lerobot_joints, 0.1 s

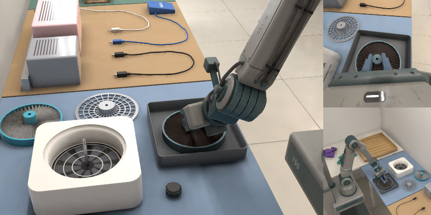R joints 5 14 10 143 -79 48 -32, 404 -129 841, 19 -68 -71, -96 -26 -1, 26. Torso joints 396. Camera 582 591 1392, -12 -81 -57, -99 15 0
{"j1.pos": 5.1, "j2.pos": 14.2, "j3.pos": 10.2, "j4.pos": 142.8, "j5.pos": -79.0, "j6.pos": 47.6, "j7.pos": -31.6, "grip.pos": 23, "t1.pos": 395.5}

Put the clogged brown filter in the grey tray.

{"j1.pos": 4.9, "j2.pos": 15.1, "j3.pos": 10.1, "j4.pos": 143.0, "j5.pos": -79.9, "j6.pos": 47.2, "j7.pos": -30.2, "grip.pos": 0, "t1.pos": 395.4}
